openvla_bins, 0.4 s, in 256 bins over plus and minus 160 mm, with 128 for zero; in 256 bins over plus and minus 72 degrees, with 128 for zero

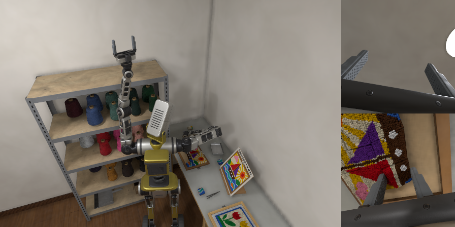R 172 364 1968, 14 79 59, -96 26 -12, 46. L -267 -417 1157, 2 -77 -64, -80 37 -48, 110. Base. Camera 1473, -3 -82 -58

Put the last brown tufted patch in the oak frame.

128 128 128 128 128 128 142 128 128 128 128 128 128 255 128 128 128
